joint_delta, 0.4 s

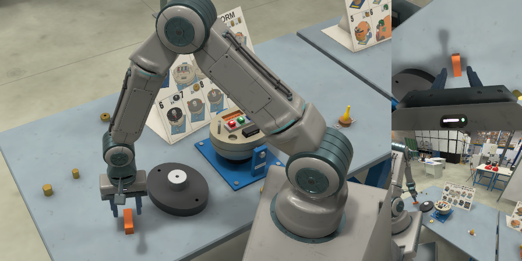R joints 7 44 12 118 -26 21 -89, 496 20 58, 0 -1 -100, 90 44 0, 48. Torso joints 598. Base. Camera 82 771 1079, 22 -71 -66, -95 -30 1

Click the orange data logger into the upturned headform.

R497510497496496496500500 B500500500
